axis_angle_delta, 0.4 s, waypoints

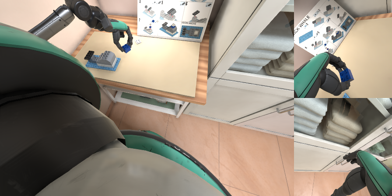R 526 -359 114, -1 0 -100, 99 -17 -1, 96, tips 15 -12 123, 21 106 124, 4 106 125, -13 107 122, -28 104 102. L 409 399 124, 1 -1 -100, -99 17 -1, 26, tips 15 -25 124, 24 -65 125, 6 -66 125, -10 -42 56, -22 -41 51. Base. Camera 112 39 465, 32 30 -90, 56 -82 -8

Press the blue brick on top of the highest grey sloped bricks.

right position: 0.0 0.0 0.0; thumb: 0.0 0.0 0.0
left position: -4.2 6.9 0.2; rotation: -0.03 0.00 1.00 21.2; gripper: 1.1; thumb: 0.3 -3.1 -1.1; index: -0.3 1.7 -0.6; middle: -0.1 1.5 -0.6; ring: 0.0 0.0 0.0; little: 0.1 0.0 0.0
base: 0.0 0.0 0.0
